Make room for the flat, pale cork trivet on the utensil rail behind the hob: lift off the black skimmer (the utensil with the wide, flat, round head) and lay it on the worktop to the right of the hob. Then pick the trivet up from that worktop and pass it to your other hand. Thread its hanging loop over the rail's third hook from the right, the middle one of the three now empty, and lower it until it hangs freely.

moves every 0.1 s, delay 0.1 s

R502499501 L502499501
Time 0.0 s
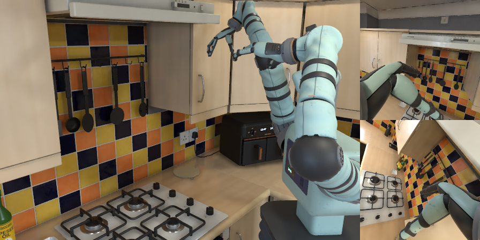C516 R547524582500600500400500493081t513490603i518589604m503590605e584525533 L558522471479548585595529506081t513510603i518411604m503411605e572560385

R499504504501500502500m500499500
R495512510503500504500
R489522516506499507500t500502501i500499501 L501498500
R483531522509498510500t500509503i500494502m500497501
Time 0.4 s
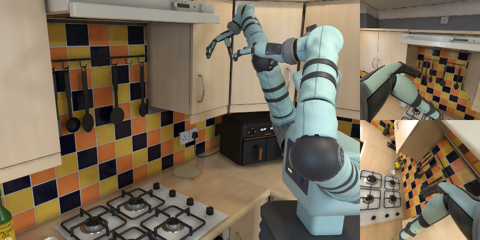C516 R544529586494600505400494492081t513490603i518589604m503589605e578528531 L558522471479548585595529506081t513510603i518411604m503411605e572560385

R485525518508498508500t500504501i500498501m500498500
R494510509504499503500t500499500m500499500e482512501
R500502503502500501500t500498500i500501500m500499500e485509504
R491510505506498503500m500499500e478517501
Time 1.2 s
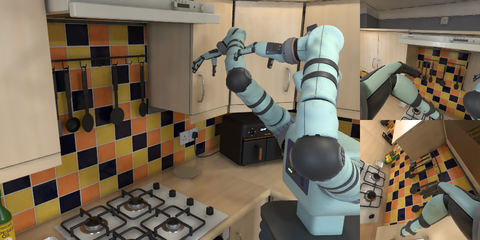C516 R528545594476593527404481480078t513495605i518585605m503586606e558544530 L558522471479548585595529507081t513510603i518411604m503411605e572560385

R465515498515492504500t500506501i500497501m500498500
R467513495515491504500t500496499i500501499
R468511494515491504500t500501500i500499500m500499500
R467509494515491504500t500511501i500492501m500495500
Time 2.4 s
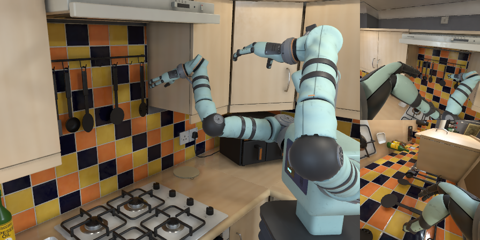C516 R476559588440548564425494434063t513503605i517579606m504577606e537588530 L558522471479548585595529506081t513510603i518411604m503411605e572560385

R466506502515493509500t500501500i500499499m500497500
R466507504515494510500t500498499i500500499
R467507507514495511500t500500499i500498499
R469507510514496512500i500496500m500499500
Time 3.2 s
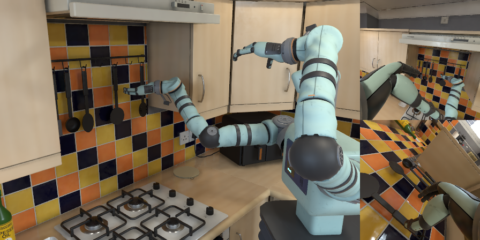C516 R445565594424497565435501424054t513507604i517575605m504573605e535602540 L558522471479548585595529506081t513510603i518411604m503411605e573559385

R486504512507500509500t500502500i500499500m500499500e499484498
R493500505505500505500t500497500i500498500e500479492
R499498498e500488495
hold
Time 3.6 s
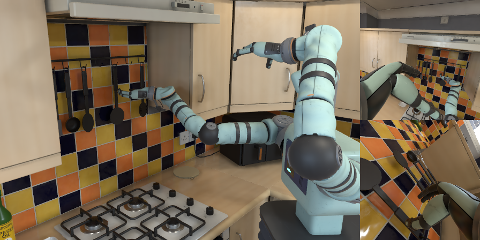C516 R440566597424486564435500424052t513508604i517572605m504572605e535597538 L558522472479548585595529506081t513510603i518411604m503411605e573560385

hold
Rt500499500
hold
R502498501
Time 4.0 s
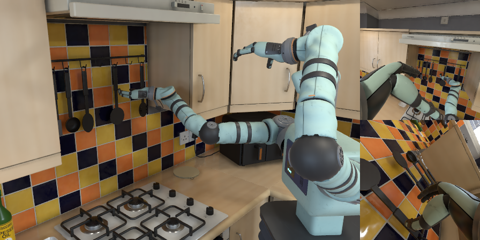C516 R440566597424486564435501424052t513507604i517572605m504572605e535597538 L558522471479548585595529506081t513510603i518411604m503411605e573560385

R502497502
R502497501
hold
hold
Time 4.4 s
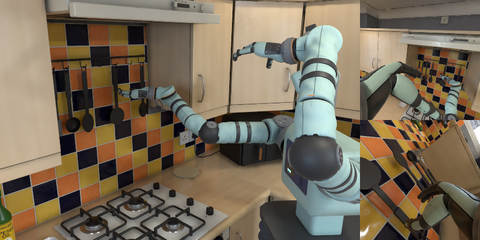C516 R441566597424486564435501424053t513507604i517572605m504572605e535597538 L558522471479548585595529506081t513510603i518411604m503411605e572560385

hold
R497498504t500502500
R493497508t500508500i500496500m500497500e499489510
R488496512t500504500m500496500e499482516
R484495514t501509500i500494500e499478523
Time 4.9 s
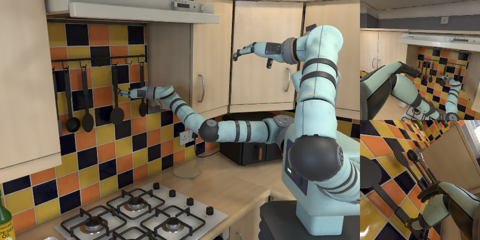C516 R439565599425486564435501424050t513509605i517571605m504572605e535594541 L558522471479548585595529506081t513510603i518411604m503411605e573560385

R483495515t500501500i500499500e502478527
R485494515t500503500i500495500m500495500e503481531
R488496513t500502500i500497500m500499500e504487531
R492497509t500510498i500492499m500497499e504491526
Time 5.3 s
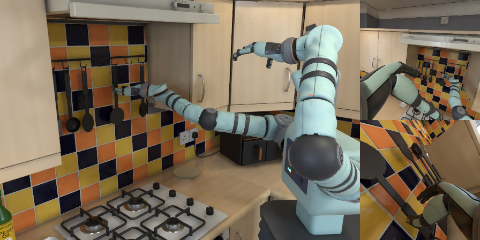C516 R430564605425486564435500424039t513514605i517565606m504566605e535584555 L558522472479548585595529506081t513510603i518411604m503411605e572560385

R496496506t500501500i500498500m500498500e504492519
R498497503t500504500i500496500m500497500
R500497501t500497500i500501500m500497500
Rt500498500m500498500
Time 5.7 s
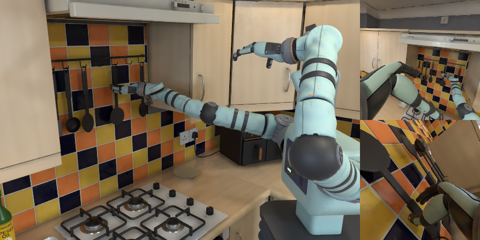C516 R427563608425486564435500424032t513519604i517561605m504564605e536582560 L558522472479549585595529506081t513510603i518411604m503411605e573559385

hold
Rt500501500i500498500m500498500
Rt500503500i500498500m500499500
R502498500t501512498i500493499m500497499
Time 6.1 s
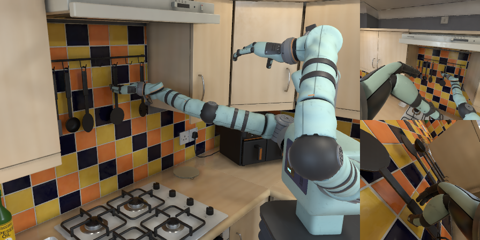C516 R427563608424486564435501424031t513518604i517561605m504562605e536582561 L558522472479548585595529506081t513510603i518411604m503411605e572559385

Rt500501500i501500500m500499500
Rt500508498i500494499m500496499
Rt501515495i500489497m500493498
Rt503527489i499481494m500490497e501497501
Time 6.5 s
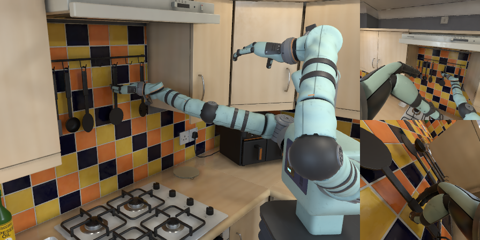C516 R427563608424486564435501424019t513525603i518556605m504557604e536582561 L558522472479549585595529506081t513510603i518411604m503411605e573559385

Rt503526489i499481493m500491497
Rt503527488i499480492m500491497
Ri500479492m500490497e501496502
R502499500t503528487
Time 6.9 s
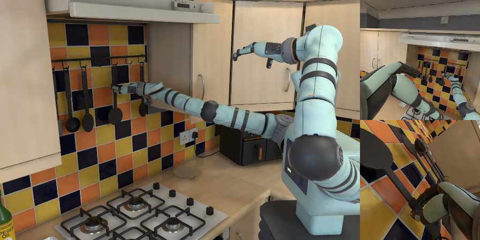C516 R427563608424486564435501424016t513527603i516555604m503556604e537580561 L558522472479548585595529506081t513510603i518411604m503411605e573560385

R502498500i500478492
hold
hold
hold
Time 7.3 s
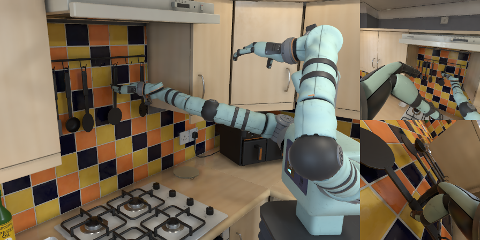C516 R426563608424486564435501424016t512526603i513555605m503555604e537580562 L558522472479548585595529506081t513510603i518411604m503411605e573560385

hold
Re501498501
hold
hold
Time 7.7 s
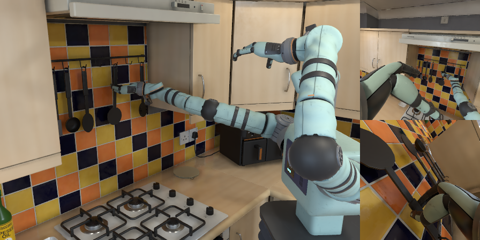C516 R426563608424486564435501424016t512526603i513555605m503555604e537579562 L558522472479548585595529506081t513510603i518411604m503411605e573559385

hold
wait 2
R503498499
R503498498
R503498498
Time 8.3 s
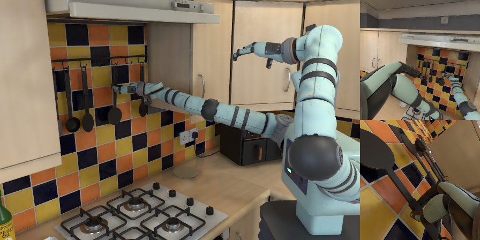C516 R427563608424486564435501424016t512526603i513555605m503555604e537579561 L558522472479548585595529506081t513510603i518411604m503411605e573560385

hold
Rt502529486i504478491m501492497
hold
R503498499499500500500i500479491
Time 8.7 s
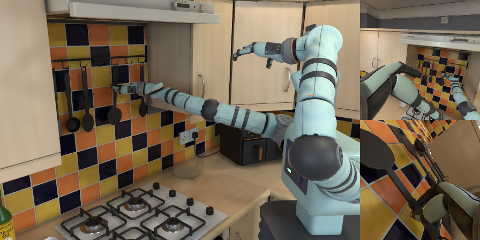C516 R427563608424486564435501424016t512526603i521554605m503555604e537579561 L558522472479548585595529506081t513510603i518411604m503411605e573559385

R503497497497500497500i492484493
R504495494495499494500
R509492491492499490500t506529486i498481492
R514491487489500488500
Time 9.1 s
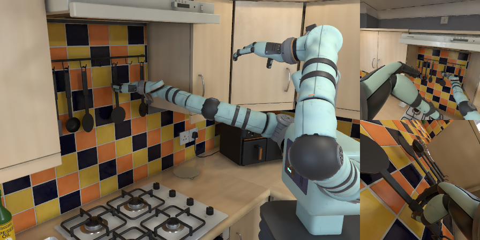C516 R428562607424492564436500423016t509526603i518554605m503555604e537577560 L558522472479549585595529506081t513510603i518411604m503411605e572560385

R517489486488501487500
R517489486488500487500
R516489488488500487500
R515490489489500487500
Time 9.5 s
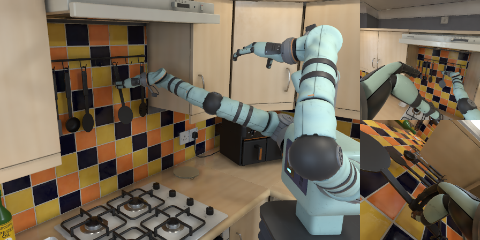C516 R434559601425521563436499423016t510526603i519554605m503555604e540568554 L558522471479548585595529506081t513510603i518411604m503411605e573559385

R514491489490500488500t507529487m501491497
R512491491492500491500
R509490493495500495500
R507489495
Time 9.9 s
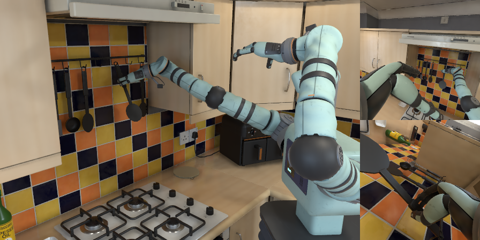C516 R439556597430541559435499424016t511526603i519554605m504555604e542563555 L558522472479549585595529506081t513510603i518411604m503411605e572560385

R506489496499500499500
R507489495
R509489494
R512490491e503492482
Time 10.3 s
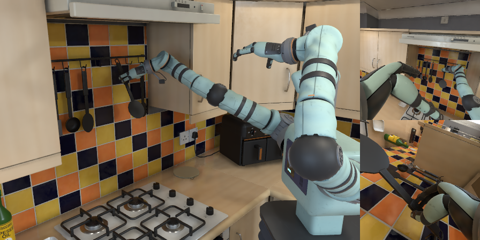C516 R442552595431543558435499424016t511526603i519554605m504555604e543561553 L558522472479548585595529506081t513510603i518411604m503411605e573560385

R516493486t507529486m500490496
R520495482
R520497482
R516498487
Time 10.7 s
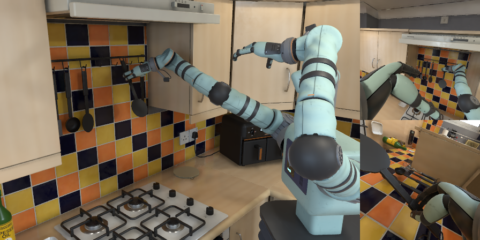C516 R448550589430542558436499424016t513526603i519554605m503555604e545558539 L558522472479549585595529506081t513510603i518411604m503411605e572559385

R508499494
hold
hold
hold
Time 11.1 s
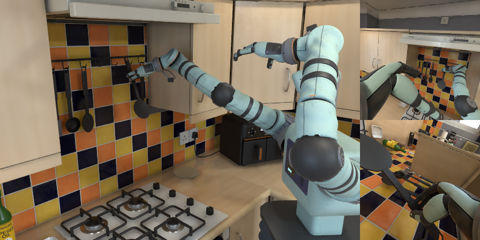C516 R451550586431542558435499424016t513526604i519555605m503554604e545558536 L558522471479548585595529506081t513510603i518411604m503411605e572560385

R502498501
hold
R502497500
hold
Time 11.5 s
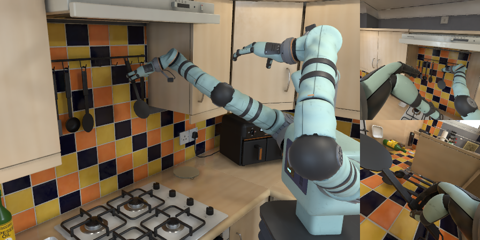C516 R451550586431543558435499424016t513526604i519555605m503554604e545558536 L558522472479549585595529506081t513510603i518411604m503411605e572559385

hold
Ri498479491m500492497
hold
hold
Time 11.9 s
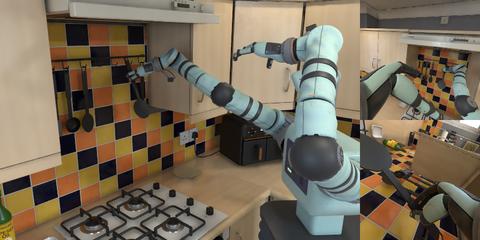C516 R451550586431543558435499424016t513526604i521554605m503554604e545558537 L558522471479548585595529506081t513510603i518411604m503411605e572560385

R502501500e498506501 L502502501e503502497
R502507500e496515501 L501507500e508506494
R501514500e494523501 L501513500e510512493
R500519500t507530485e493528501 L501519500e509517493
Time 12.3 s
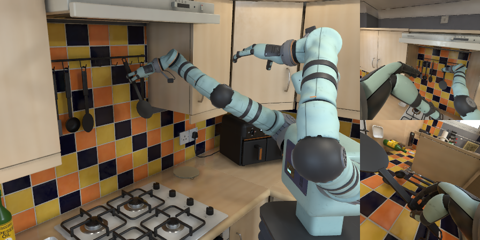C516 R451552586431543558435499424016t513526604i523554605m503555604e544561536 L558524472479549585595529507081t513510603i518411604m503411605e574561384

R500523500e493531499 L500523500e507520493
R501524500e493531498 L500524500e505521494
R501522500i494479490m501491496e494528498 L501522500e503520496
R501520501e494525499 L502519500e501519498
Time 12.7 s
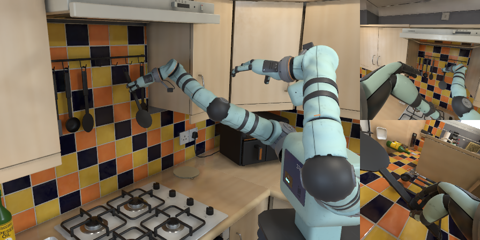C516 R450564586431543558435499424016t514526604i523554605m503555604e541577535 L557536471479548585595529507081t513510603i518411604m503411605e578571380

R502517501e495523500 L502516501e500518499
R502518501i492478490e494525500 L502518501e500519499
R502520501e493527500 L501520500500500499500e499520499
R501521500e493527499 L501521500e498521499
